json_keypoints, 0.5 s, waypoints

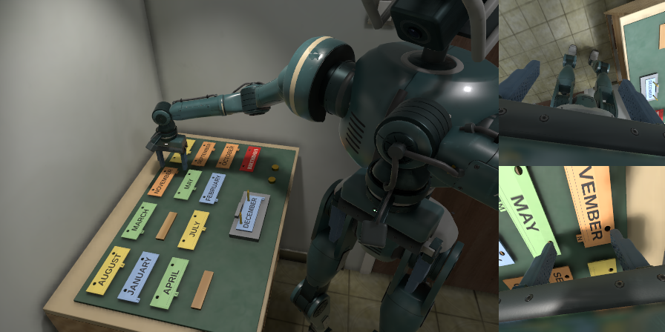R 170 -697 57, 0 2 -100, 52 -86 -1, 75. L 339 98 438, 0 0 -100, 0 -100 0, 110. Base. Camera 678 199 862, -54 -55 -64, -70 71 -2
{"right": {"points": [169.8, -699.7, 176.8, 145.5, -656.8, 57.5, 194.8, -738.2, 56.2]}, "left": {"points": [338.5, 98.1, 558.0, 338.5, 33.0, 438.0, 338.5, 163.0, 438.0]}, "base": [0.0, 0.0, 0.000]}

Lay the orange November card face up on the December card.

{"right": {"points": [174.8, -719.6, 172.9, 150.2, -677.7, 53.2, 199.6, -759.1, 52.5]}, "left": {"points": [338.7, 98.3, 557.8, 338.7, 33.3, 437.8, 338.7, 163.3, 437.8]}, "base": [-0.2, 0.1, 0.000]}
